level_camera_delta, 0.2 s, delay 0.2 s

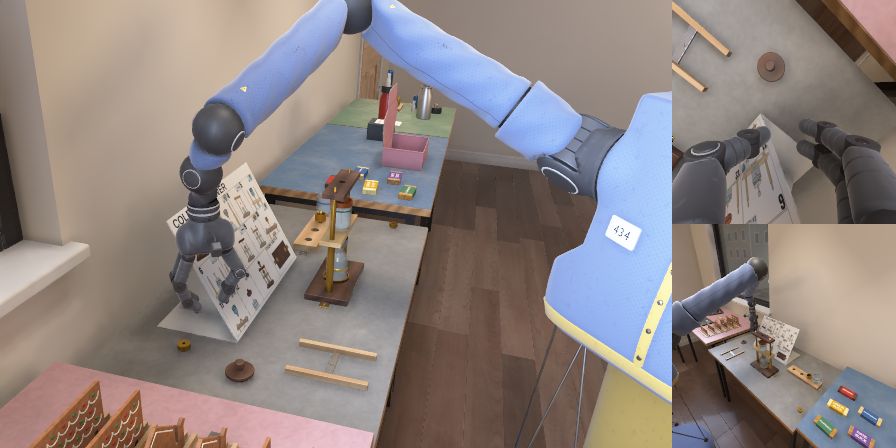R -221 613 989, 2 100 1, -92 2 -40, 34, tips 0 -29 177, 15 28 178, -15 28 178. Base. Camera 744, 2 40 91, 100 -6 0

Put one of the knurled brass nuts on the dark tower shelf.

R452561498500551502500t500500500i500501499m500500500 B500500500
